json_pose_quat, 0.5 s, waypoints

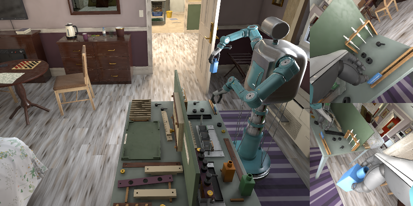R 334 -420 274, 0 0 -100, 91 42 0, 47, tips 15 15 125, 21 78 125, 4 78 125. L 403 20 94, 0 0 -100, -100 2 0, 14, tips 15 -32 124, 21 -61 125, 4 -62 125. Base. Camera 919 1518 1050, 0 -84 -54, -100 1 -2
{"right": {"position": [0.334, -0.420, 0.274], "rotation": [0.000, 0.538, 0.843, 0.001], "gripper": 0.047, "thumb": [0.015, 0.015, 0.125], "index": [0.021, 0.078, 0.125], "middle": [0.004, 0.078, 0.125]}, "left": {"position": [0.403, 0.020, 0.094], "rotation": [0.002, -0.701, 0.713, 0.000], "gripper": 0.014, "thumb": [0.015, -0.032, 0.124], "index": [0.021, -0.061, 0.125], "middle": [0.004, -0.062, 0.125]}, "base": [0.000, 0.000, 0.000]}

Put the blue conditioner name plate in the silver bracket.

{"right": {"gripper": 0.033, "thumb": [0.016, 0.028, 0.123], "index": [0.021, 0.070, 0.124], "middle": [0.004, 0.073, 0.124]}, "left": {"position": [0.403, 0.019, 0.030], "rotation": [-0.004, -0.702, 0.713, 0.000], "gripper": 0.018, "thumb": [0.015, -0.030, 0.124], "index": [0.021, -0.063, 0.125], "middle": [0.004, -0.064, 0.125]}}
